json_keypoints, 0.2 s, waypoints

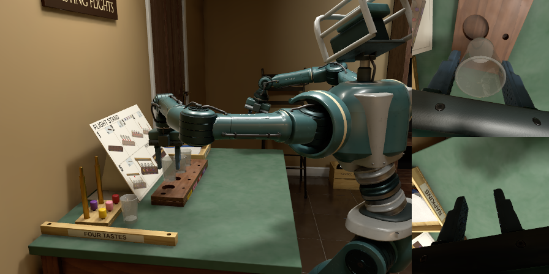R 623 -160 138, 24 18 -95, -78 -54 -30, 35. L 457 417 119, 0 -1 -100, -76 -65 1, 51. Base. Camera -461 1009 488, 75 -62 -25, -64 -77 -3
{"right": {"points": [593.9, -182.1, 252.4, 644.6, -145.3, 146.4, 601.5, -175.1, 129.7]}, "left": {"points": [457.7, 418.1, 239.1, 430.3, 393.9, 119.4, 484.7, 440.1, 118.9]}, "base": [0.0, 0.0, 0.000]}

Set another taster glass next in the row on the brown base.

{"right": {"points": [593.9, -182.3, 252.4, 644.5, -145.3, 146.4, 601.4, -175.2, 129.7]}, "left": {"points": [488.8, 388.6, 239.0, 462.7, 365.2, 119.3, 515.1, 409.7, 118.8]}, "base": [0.0, 0.2, 0.000]}
